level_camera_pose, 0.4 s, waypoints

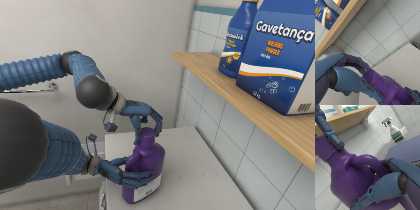R -17 526 514, 85 11 51, 52 0 -86, 84, tips 14 3 146, 22 101 143, 6 103 143, -11 104 138. L -9 395 501, 22 97 13, -86 26 -44, 57, tips 15 -7 145, 24 -79 143, 5 -79 143, -10 -36 57. Camera 675, 4 48 88, 100 -8 0
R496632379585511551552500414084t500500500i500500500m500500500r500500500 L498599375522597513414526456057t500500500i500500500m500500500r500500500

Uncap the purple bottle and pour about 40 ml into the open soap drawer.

R496632379585510551552500414069t502551497i497458496m502478497r501488500 L498597375522597513414525456041t503451497i496533490m500531487r500501500
